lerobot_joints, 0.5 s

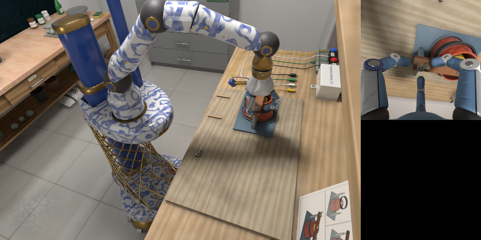R joints -20 36 11 79 -7 66 -59, 534 248 973, 0 0 -100, -2 100 0, 47, tips 0 -31 133, 27 16 133, -27 16 132. Torso joints 507. Base. Camera 814 -357 1572, -54 46 -70, 73 68 -12
{"j1.pos": -20.2, "j2.pos": 35.5, "j3.pos": 11.5, "j4.pos": 78.7, "j5.pos": -7.2, "j6.pos": 66.3, "j7.pos": -58.9, "grip.pos": 33, "thumb_x.pos": 0.0, "thumb_y.pos": -31.5, "thumb_z.pos": 132.7, "index_x.pos": 27.3, "index_y.pos": 15.8, "index_z.pos": 132.7, "middle_x.pos": -27.5, "middle_y.pos": 15.8, "middle_z.pos": 132.3, "t1.pos": 506.6, "forward.pos": 0.0, "left.pos": 0.0, "turn_left.pos": 0.0}

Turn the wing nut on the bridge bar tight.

{"j1.pos": -10.8, "j2.pos": 37.7, "j3.pos": 26.6, "j4.pos": 78.2, "j5.pos": -17.1, "j6.pos": 68.1, "j7.pos": -120.5, "grip.pos": 29, "thumb_x.pos": 0.0, "thumb_y.pos": -27.0, "thumb_z.pos": 132.7, "index_x.pos": 22.4, "index_y.pos": 13.2, "index_z.pos": 132.7, "middle_x.pos": -23.0, "middle_y.pos": 13.3, "middle_z.pos": 132.3, "t1.pos": 506.6, "forward.pos": 0.0, "left.pos": 0.0, "turn_left.pos": 0.0}
